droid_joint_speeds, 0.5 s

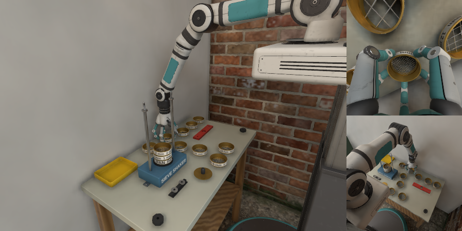R joints -1 85 66 0 29 1, 649 8 25, 0 0 -100, 100 0 0, 76, tips 0 -46 146, 43 -14 146, 27 37 146, -27 37 146, -44 -14 146. Torso joints 890. Base. Camera 20 763 543, 56 -74 -37, -81 -59 -4

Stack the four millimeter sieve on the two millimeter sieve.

[0.00, -0.11, 0.11, 0.00, 0.00, 0.00, 0.64, 0.000, 0.012, -0.003, -0.017, 0.007, -0.006, -0.014, -0.017, -0.006, 0.011, -0.018, -0.005, 0.020, 0.008, -0.006, 0.000, 0.000, 0.000, 0.000]
